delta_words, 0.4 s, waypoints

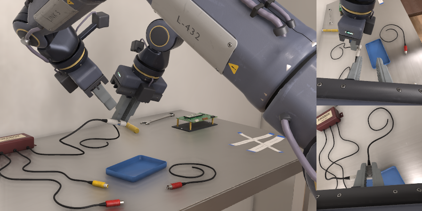R -74 252 1024, -42 88 24, 81 24 54, 10. L -98 186 912, 43 68 59, 55 32 -77, 30. Camera 361, 1 21 98, 100 -4 0

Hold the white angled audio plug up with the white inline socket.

R right 11 up 18 near 34 tipnear 3 ccw 9 tipleft 5 close 10 L right 2 down 7 away 18 tipaway 0
